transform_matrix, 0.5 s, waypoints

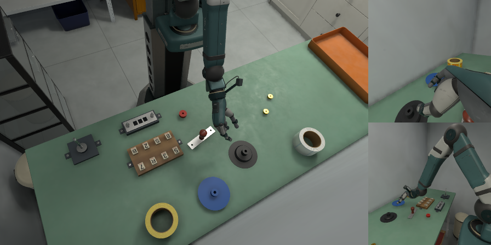R 633 -57 141, 62 44 -65, 58 -82 0, 31, tips 15 15 124, 15 78 125, 6 44 75. Camera 857 -433 890, -39 26 -88, 42 90 8
matrix: 0.528 0.578 0.622 0.633 0.375 -0.816 0.440 -0.057 0.762 0.001 -0.647 0.141; gripper: 0.031; thumb: 0.015 0.015 0.124; index: 0.015 0.078 0.125; middle: 0.006 0.044 0.075

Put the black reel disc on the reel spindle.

matrix: 0.502 0.631 0.592 0.675 0.406 -0.776 0.482 -0.022 0.763 -0.002 -0.646 0.055; gripper: 0.030; thumb: 0.015 0.014 0.124
